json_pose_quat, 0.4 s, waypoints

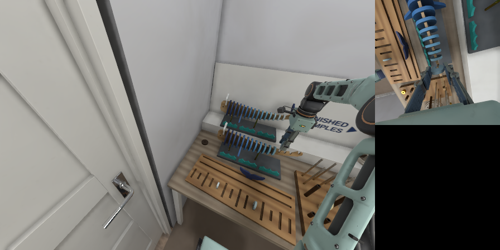R 608 -66 204, -1 0 -100, 100 -1 -1, 37. Base. Camera -4 172 699, 69 34 -64, 44 -90 0
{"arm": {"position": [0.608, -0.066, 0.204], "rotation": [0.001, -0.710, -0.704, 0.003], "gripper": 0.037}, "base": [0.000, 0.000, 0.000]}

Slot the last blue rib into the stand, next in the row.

{"arm": {"position": [0.609, -0.068, 0.202], "rotation": [-0.003, -0.710, -0.704, 0.004], "gripper": 0.028}}
